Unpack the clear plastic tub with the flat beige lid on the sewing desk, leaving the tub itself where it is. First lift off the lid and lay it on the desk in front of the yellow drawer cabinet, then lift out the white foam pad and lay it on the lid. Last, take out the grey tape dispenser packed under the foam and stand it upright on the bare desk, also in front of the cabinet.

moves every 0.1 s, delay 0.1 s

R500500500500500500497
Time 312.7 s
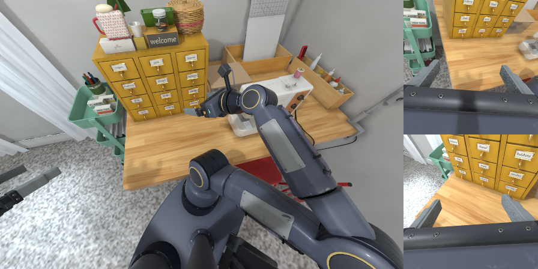C558 R495588341435553554567507574110e559569237 L396583278519552583598482489110e438532176

R502503507497498495500
R504509517493496488489
R504519529489492479500e496451553
R503529537485489473500e488443574
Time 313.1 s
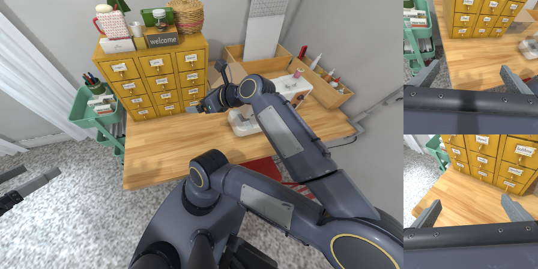C558 R496592348441568544563504578099e558558249 L396583278519552583598482489110e438532176

R502536541482486472491e478443588
R501540541481484475500e469453593
R502543542483482478490
R509542545488483483500
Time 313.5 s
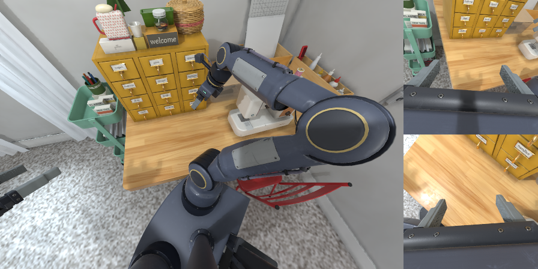C558 R496606362462591516548505588083e551541277 L396583278519552583598482489110e439532175

R519541551494485487492
R536536560506488491500
R551530568518491493500
R559523571529493493500 L501499499
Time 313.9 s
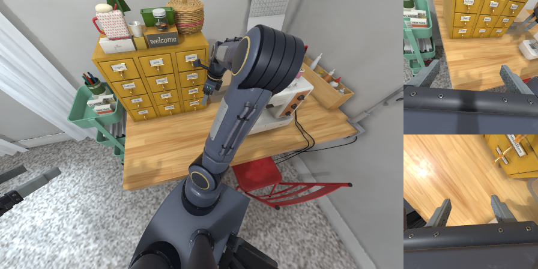C558 R509623388477597511528496596072e520532312 L396583277519552583598482489110e439532175

R557516568535495491500
R541510551533497491500
R523506533527499492497
R511504523524499493497
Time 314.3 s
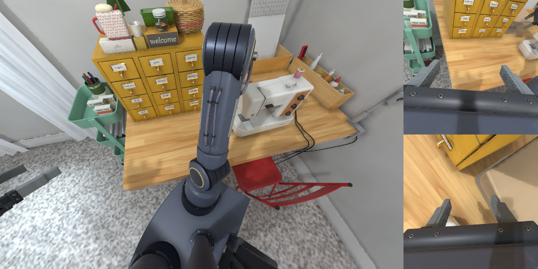C558 R525629409485588545520458589072e512534320 L396583278519552583598482489110e439532175

R507503520522499493497
R505503515517499494500
R502503511513499495500
R499504509511499496500
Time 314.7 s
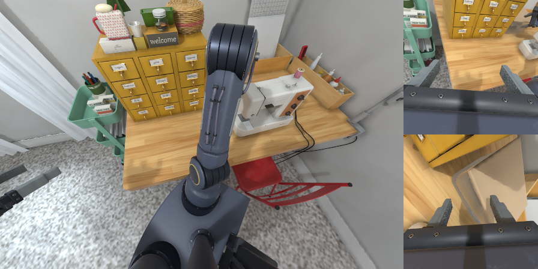C558 R527631417491574567513435575069e514535322 L396583278519552583598482489110e439532175

R498505508510499496500
R499505508510499495500
R499505509510498495500
R503509516510498494500
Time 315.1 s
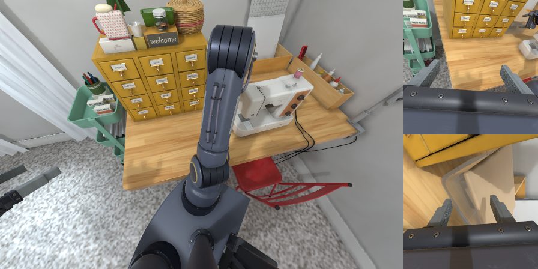C558 R526633421494564576507424565069e514537325 L396583278519552583598482489110e439532175

R507514524511498493500
R507516523509498493500
R504512514
R501505505
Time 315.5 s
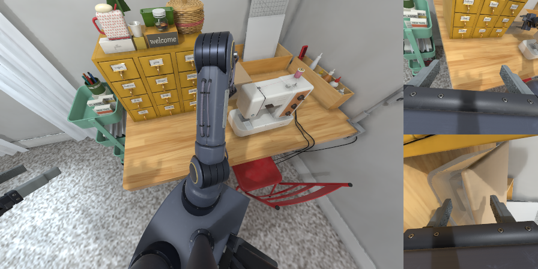C558 R528639429497555583498417555069e507544337 L396583277519552583598482489110e439532175

hold
R500499499
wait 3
R501498499
R501497498
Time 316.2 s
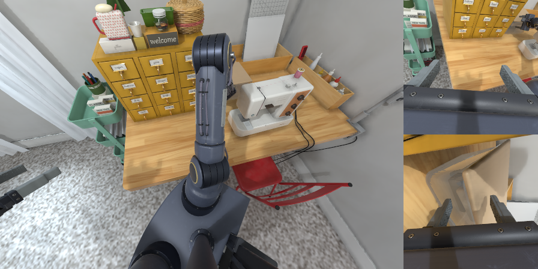C558 R528640430497555584498416555069e506546340 L396583278519552583598482489110e439532175

hold
hold
hold
R500505502
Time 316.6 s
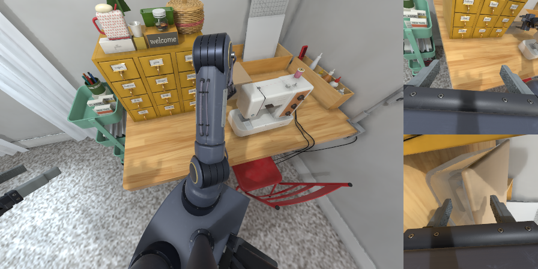C558 R528640430497555584498416555069e506546339 L396583278519552583598482489110e439532175

R499511505501500500500
R499512505
R501509503
R502504499
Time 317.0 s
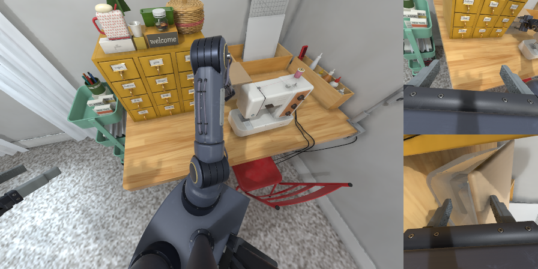C558 R528644432497554584498416554069e504549344 L396583278519552583598482489110e439532175

R502501494
R503501489
R504501486
R504501486
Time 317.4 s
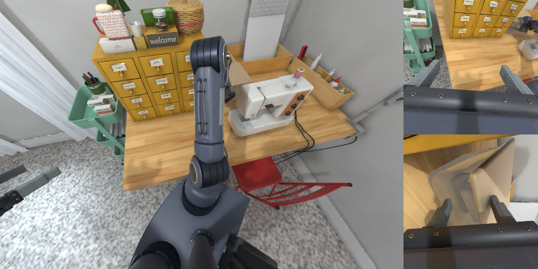C558 R529644430497553584498415553070e504549344 L396583278519552583598482489110e439532175

R503500488499501500481
R502495496
R501490504499500500466
R500488508
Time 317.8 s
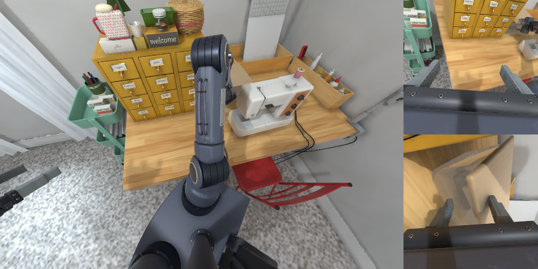C558 R530642428497554584498416554049e506547341 L396583278519552583598482489110e439532175

R500490508
R500495506
hold
hold
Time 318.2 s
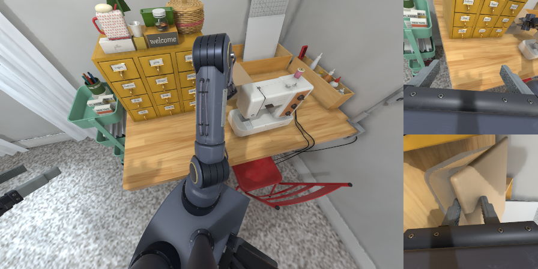C558 R529640430497555584498416554036e506546340 L396583278519552583598482489110e439532175

R501498498501500500465
hold
hold
hold
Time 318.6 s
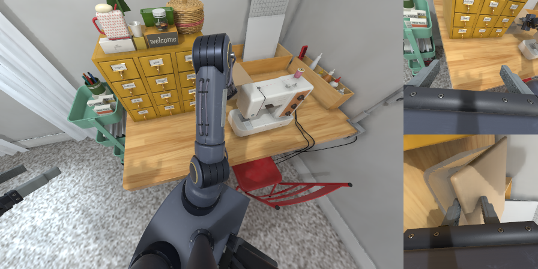C558 R530640430497554584498416554036e506546340 L396583278519552583598482489110e439532175

hold
hold
R500505498
hold
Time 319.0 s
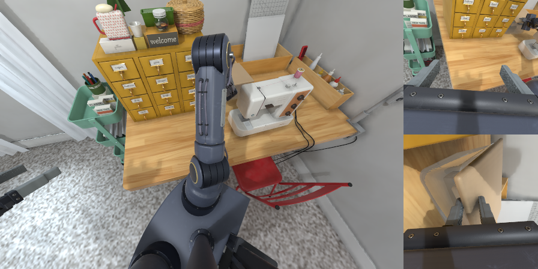C558 R530638431497551586497414551027e506546341 L396583278519552583598482489110e439532175

hold
hold
R499500498
R499494498494501501500
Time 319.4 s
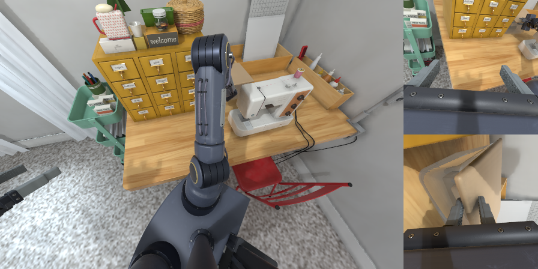C558 R530638431497550587497413550026e505547341 L396583278519552583598482489110e439532175

R499482500494502500500
R500471501495502499500
R500462502496503498500
R501459503496504498500
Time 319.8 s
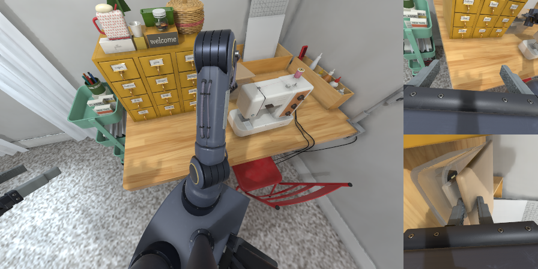C558 R530628432500551586495414551021e507542335 L396583278519552583598482489110e439532175

R499458504496504499500
R500461503496504499500
R500471500496503499500
R499482498497503499500
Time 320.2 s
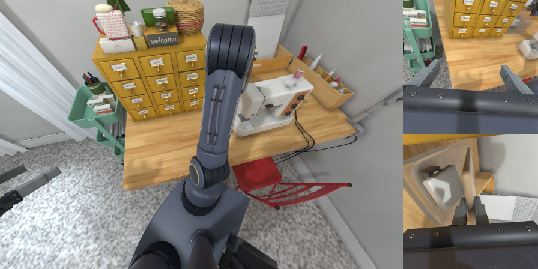C558 R530611435505552585494415552012e514536323 L396583278519552583598482489110e439532175

R498490499e510499493
R499495499
hold
R500497500501500500500
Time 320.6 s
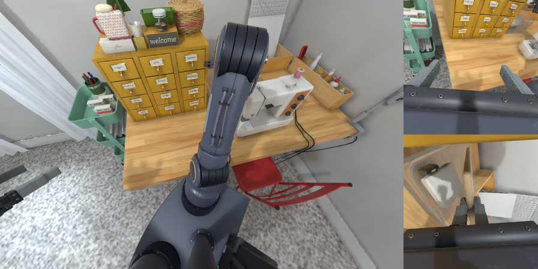C558 R530608434507554584495416554012e518535319 L396583278519552583598482489110e439532175

hold
hold
hold
hold
R504494492501498499500
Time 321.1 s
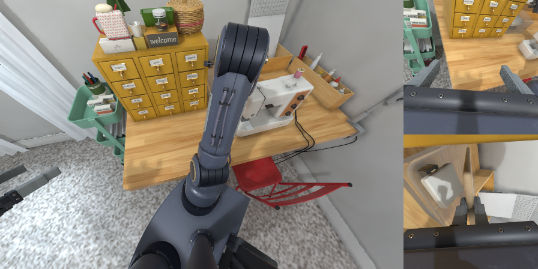C558 R529608435507554584495416554012e518535319 L396583278519552583598482489110e439532175

R509489485502495498500
R518482473502491496500
R524479461501487494500
R529477452500484493500
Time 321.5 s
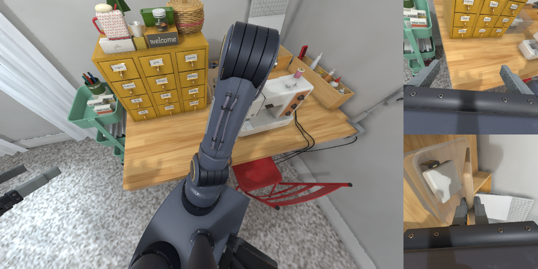C558 R534603427501552585487416552012e520533313 L396583278519552583598482489110e439532175

R530478448499482493500
R531479446499481492500e495494469
R528481444500480492500
R521482443500478492500
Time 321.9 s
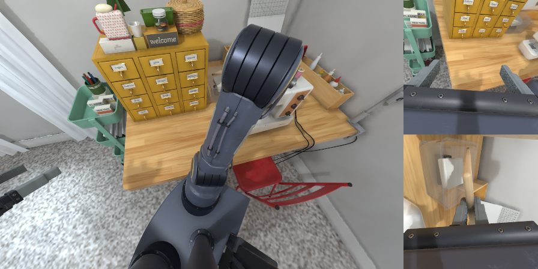C558 R546594406484554583465419546011e520529298 L396583278519552583598482489110e438532175

R511484446499476494500
R500487448498475495500
R491489448497475496500
R484493450496476496500
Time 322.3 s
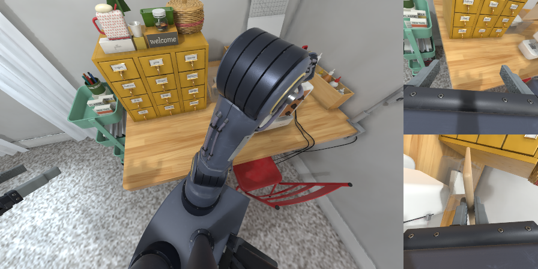C558 R549588383461558572445423532011e518528291 L396583278519552583598482489110e438532175

R481497448494475497500
R479503447492476497500
R477508447491477498500e497499486
R474514449490479498500e496500486
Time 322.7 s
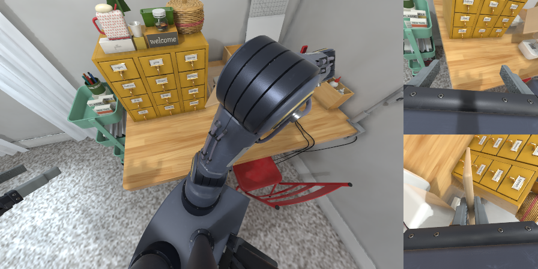C558 R541588362443566549433428518011e518528285 L396583278519552583598482489110e438532175

R470520455489480499500
R463526463489481500500
R455530471490481502500
R448531481492482503500
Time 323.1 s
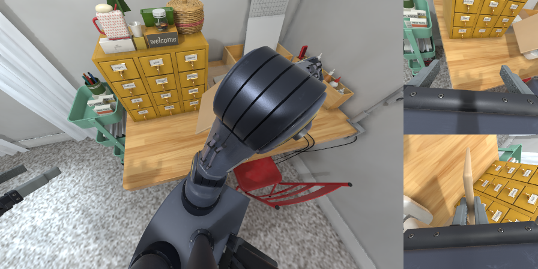C558 R528597345434572522428431509011e517528279 L396583278519552583598482489110e439532176

R442532487493483504500
R440532492495485505500
R439531494497487505500
R439532493499490505500
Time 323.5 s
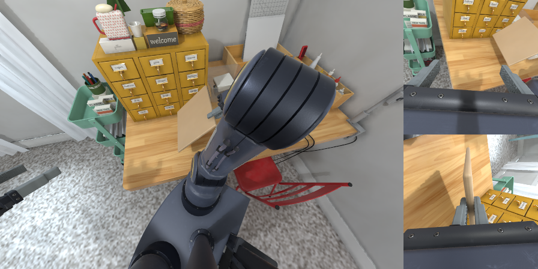C558 R504611340427569499431427499011e520528280 L396583278519552583598482489110e439532175

R441532492500492505500
R442533490502494505500
R445534488503497505500
R446534484505499505500
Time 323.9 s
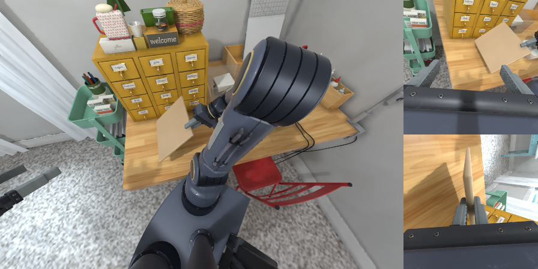C558 R476626336423563491437423490011e524529291 L396583278519552583598482489110e439532175

R451534484505501505500
R461536486504502504500
R473538489502503502537
R487541495500503500500
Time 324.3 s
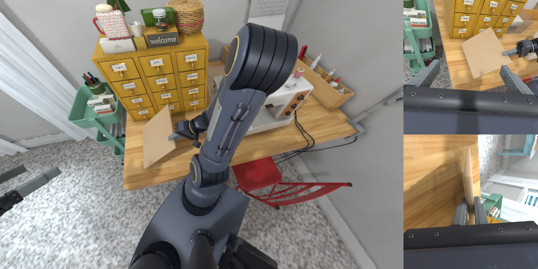C558 R461639331420560496441420487011e522531305 L396583278519552583598482489110e439532175

R498543500497503499500
R504543503495504497500e482533564
R505540503495504496500
R505536502496504497500
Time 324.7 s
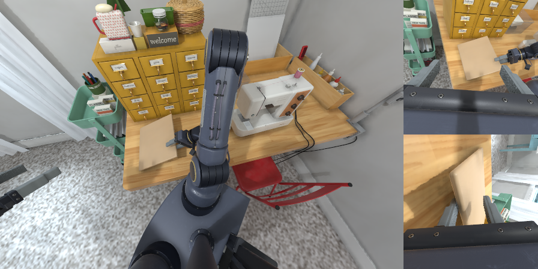C558 R459657330421561497439421493049e513541333 L396583278519552583598482489110e439532175

R504530501498503498500
R506522501499501498500
R509515502500500497500
R513509503500500496500
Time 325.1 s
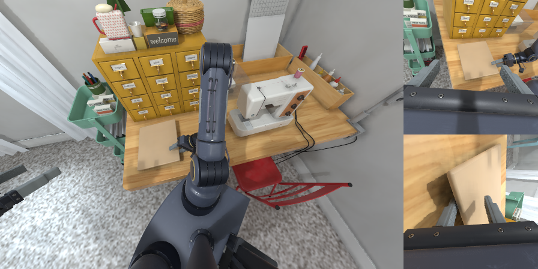C558 R461668331423564497437423497049e510554348 L396583278519552583598482489110e439532175

R516504503500500495500
R518501504500500495500
R516500504500500495500
R512500503500500496500
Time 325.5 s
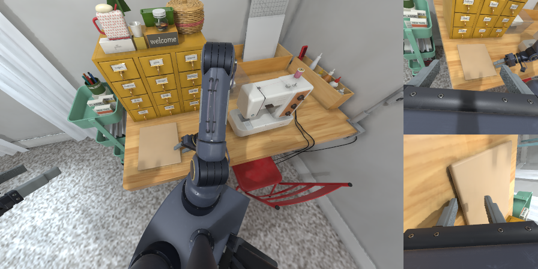C558 R468670333427568497432427497048e511553348 L396583278519552583598482489110e439532175

R508500501
R504500500500500499500
hold
hold
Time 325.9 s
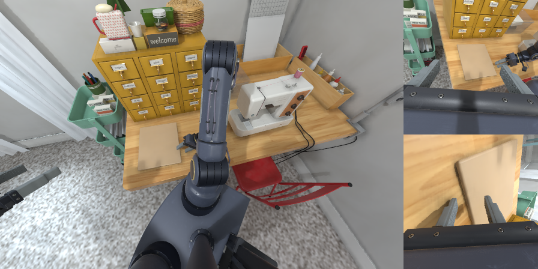C558 R470670334429571497429429498048e512552346 L396583278519552583598482489110e439532175

hold
R501494500
R501488502501499500503
R504480509501495501500
R508476519501490503508
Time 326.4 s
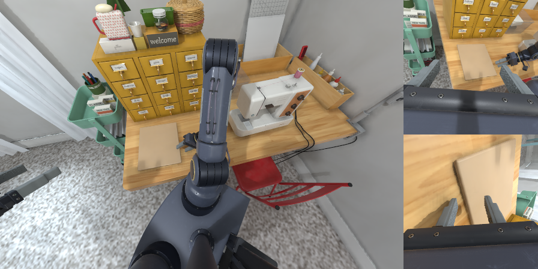C558 R470668334429571497429429497048e512549343 L396583278519552583598482489110e439532175

R514475531501483504500
R520477540501476506509
R523480541502471507500
R525482539503468508508
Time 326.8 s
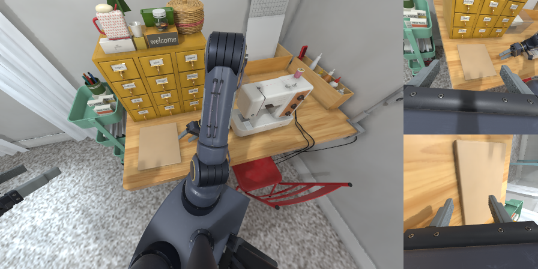C558 R475658346428567482436426480065e513544337 L396583278519552583598482489110e439532175

R525483535505467510500
R525484532506466512508
R522486526507467515500
R521487524509467517508
